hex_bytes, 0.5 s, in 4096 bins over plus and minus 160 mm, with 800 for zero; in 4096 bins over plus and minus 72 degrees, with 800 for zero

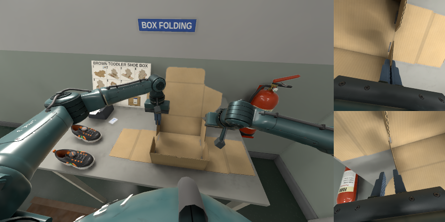R 206 389 349, 4 83 56, -99 -5 15, 20. L -44 435 410, -1 99 -11, -99 1 14, 2. Base. Head 9 41. Camera 531, 0 66 75, 100 0 0

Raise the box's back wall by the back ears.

9A83236C56979ED88AD1D97A80789F7F75D4800FFF800800800800800
